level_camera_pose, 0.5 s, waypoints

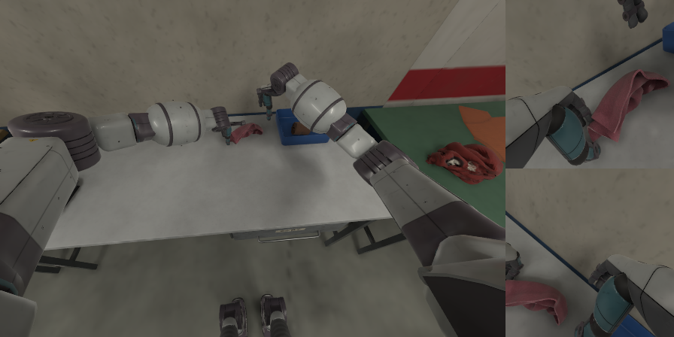R 66 535 757, -1 100 4, -26 -4 97, 90, tips 21 3 153, 30 113 154, 6 113 154. L -142 659 679, 0 100 2, 22 2 -97, 46, tips 21 -25 153, 30 -91 155, 6 -92 154. Base. Head -6 54. Camera 1486, 0 81 58, 100 0 0
R517634439499600504474496597090t500500500i500500500m500500500 L465665420500600502522502403046t500500500i500500500m500500500 B500500500 E500500

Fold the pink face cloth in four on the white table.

R516634439499600504474496597090 L465667420500600502522502403046 E501500
